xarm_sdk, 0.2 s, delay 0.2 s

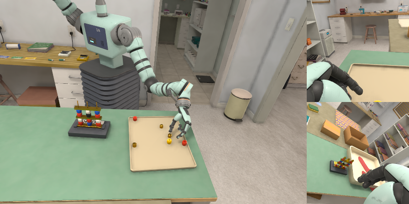R 405 4 474, 0 0 -100, 100 0 0, 81, tips 13 -10 103, 18 89 104, 3 90 105. L 348 731 45, 62 -18 -76, -29 -96 0, 18, tips 13 -18 105, 13 -60 105, 5 -36 62. Base. Camera 882 936 536, -73 -44 -53, -56 82 9
right.set_servo_cartesian([405.1, 4.4, 474.0, 179.9, 0.0, 90.0])
right.set_gripper_position(850)
right.move_thumb(12.6, -10.3, 103.3)
right.move_index(17.8, 89.0, 104.3)
right.move_middle(3.4, 89.6, 105.3)
left.set_servo_cartesian([348.3, 731.4, 44.9, -179.9, -40.2, -16.7])
left.set_gripper_position(190)
left.move_thumb(13.2, -17.7, 104.5)
left.move_index(13.2, -60.3, 105.2)
left.move_middle(5.2, -36.3, 62.4)
base.move(0.0, 0.0, 0.0)

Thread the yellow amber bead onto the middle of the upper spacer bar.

right.set_servo_cartesian([405.5, 4.4, 473.9, 179.9, -0.1, 90.0])
left.set_servo_cartesian([369.3, 725.0, 21.1, -179.9, -40.1, -16.7])
left.set_gripper_position(165)
left.move_thumb(12.2, -20.7, 104.5)
left.move_index(12.2, -58.3, 105.2)
left.move_middle(5.2, -36.4, 62.8)
